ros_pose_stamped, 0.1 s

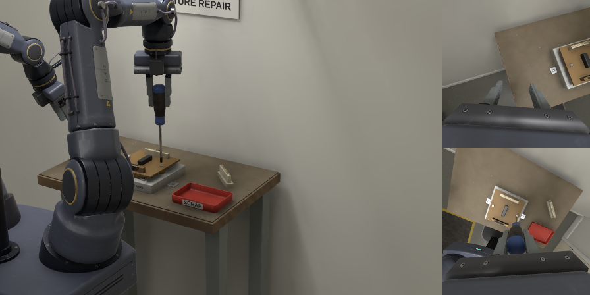R 476 -48 216, 0 0 -100, 49 -87 0, 29. L 462 245 121, 40 -15 -90, -37 -93 0, 58. Base. Camera -914 -1062 769, 80 48 -37, 52 -86 0
right_pose: {position: {x: 0.4757, y: -0.0483, z: 0.2162}, orientation: {x: -0.967, y: -0.253, z: 0.002, w: 0.001}}
right_gripper: {position: 0.0290}
left_pose: {position: {x: 0.4624, y: 0.2446, z: 0.1205}, orientation: {x: 0.958, y: -0.186, z: 0.215, w: 0.039}}
left_gripper: {position: 0.0576}
base: {forward: 0.0000, left: 0.0000, turn_left: 0.000}

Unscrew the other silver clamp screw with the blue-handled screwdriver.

right_pose: {position: {x: 0.4750, y: -0.0490, z: 0.2159}, orientation: {x: -0.968, y: -0.251, z: 0.002, w: 0.001}}
right_gripper: {position: 0.0000}
left_pose: {position: {x: 0.4624, y: 0.2442, z: 0.1207}, orientation: {x: 0.958, y: -0.186, z: 0.215, w: 0.039}}
base: {forward: -0.0001, left: 0.0000, turn_left: 0.000}
